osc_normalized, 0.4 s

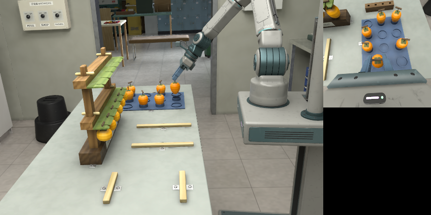R 472 -291 137, 61 6 -79, 10 -99 0, 30. Base. Camera 280 1264 581, 16 -92 -36, -99 -15 -5

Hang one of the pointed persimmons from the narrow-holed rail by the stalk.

[-0.007, 0.516, 0.296, 0.004, -0.005, 0.147, 0.46, 0.000, 0.000, 0.000]
